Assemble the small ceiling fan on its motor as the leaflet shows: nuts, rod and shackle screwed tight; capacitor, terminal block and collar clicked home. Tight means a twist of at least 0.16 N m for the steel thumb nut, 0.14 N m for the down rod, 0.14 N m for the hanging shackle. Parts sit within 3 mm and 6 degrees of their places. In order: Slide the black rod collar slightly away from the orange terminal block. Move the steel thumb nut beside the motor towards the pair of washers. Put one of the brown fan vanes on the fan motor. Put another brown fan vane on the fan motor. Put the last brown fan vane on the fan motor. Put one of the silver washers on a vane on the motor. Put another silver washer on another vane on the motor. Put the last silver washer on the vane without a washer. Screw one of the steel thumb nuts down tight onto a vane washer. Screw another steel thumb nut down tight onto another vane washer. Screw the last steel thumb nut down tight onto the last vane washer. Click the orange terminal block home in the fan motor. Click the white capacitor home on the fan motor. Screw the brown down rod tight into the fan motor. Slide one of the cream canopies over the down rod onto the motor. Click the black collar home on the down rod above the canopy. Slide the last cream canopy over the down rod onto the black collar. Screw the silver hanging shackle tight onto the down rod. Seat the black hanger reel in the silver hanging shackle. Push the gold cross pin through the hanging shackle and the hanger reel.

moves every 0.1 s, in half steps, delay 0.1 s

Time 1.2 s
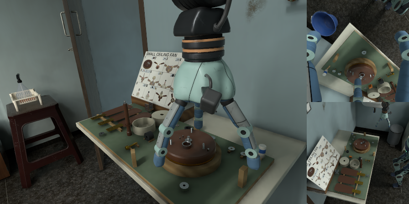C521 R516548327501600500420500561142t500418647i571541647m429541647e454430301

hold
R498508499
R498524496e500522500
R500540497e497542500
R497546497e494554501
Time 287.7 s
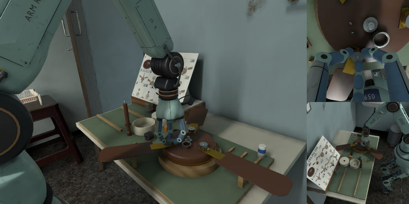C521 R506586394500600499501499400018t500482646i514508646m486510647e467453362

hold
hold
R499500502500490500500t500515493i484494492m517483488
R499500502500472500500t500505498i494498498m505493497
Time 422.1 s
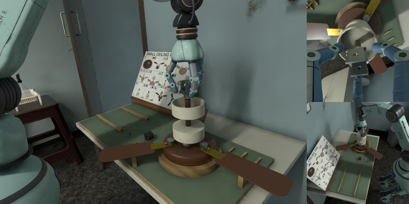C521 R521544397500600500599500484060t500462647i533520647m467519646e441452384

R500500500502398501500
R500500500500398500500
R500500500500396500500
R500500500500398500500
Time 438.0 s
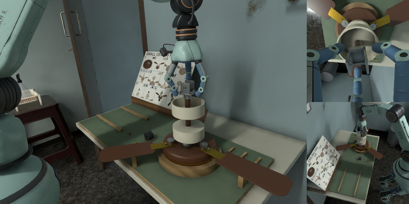C521 R521545397500600500589500546060t500462646i533520646m467519647e441452384

R500500500500398500500
R500500500500396500500
R500500500500396500500
R500500500500398500500
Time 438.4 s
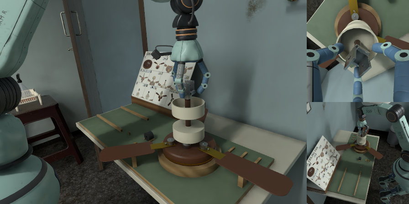C521 R521545397500600500531500595060t500462646i533520646m467519647e441452384

R500500500502398501500
R500500500502398501500
R500500500500398500500
R500500500501398498500
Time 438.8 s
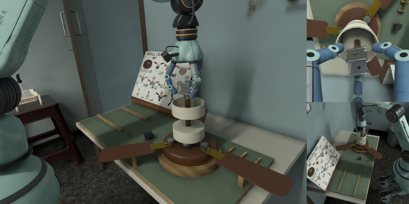C521 R521545397500600500456500590060t500462646i533520646m467519647e441452384

R500500500500404500500
R500500500500440500500
R500500500500478500500
R500500500
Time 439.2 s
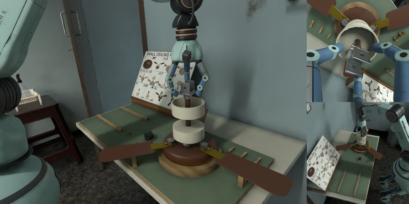C521 R521545397500600500421500561060t500462646i533520646m467519647e441452384

hold
Rt500505501i496497501m505497500
Rt500511501i491494501m511494500
Rt500511500i490494500
R500500500500502500500t500505500m506496500
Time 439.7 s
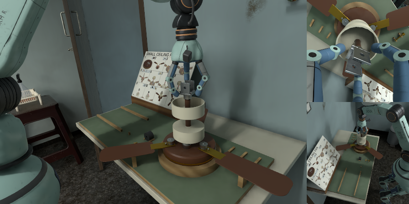C521 R521545397500600500421500561047t500469647i528516647m473516647e441452384

Rt500505498i494496498m506497498
R500500500500502500500t500509497i489494496m510494496
R500500500500502500500t500510496i488494495m511493495
R500500500500504500500t500509497m510494496
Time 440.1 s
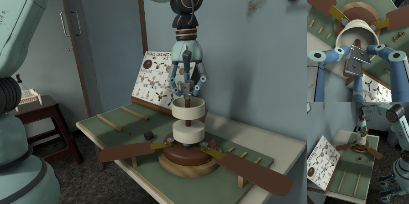C521 R521545397500600500421500562037t500474646i524513646m478513646e441452384

R500500500500510500500
R500498500500520500500
R500498500500536500500i490495496
R500498500500564500500
